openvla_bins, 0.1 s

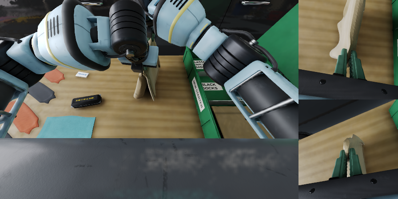R 8 -303 529, 8 3 100, 99 13 -9, 7. L -23 -128 415, 8 1 100, 99 13 -8, 8. Base. Head 0 58. Camera 517, 0 -53 -85

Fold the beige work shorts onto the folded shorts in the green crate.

132 124 124 131 130 136 10 125 123 124 130 132 137 15 128 128 128 128 128
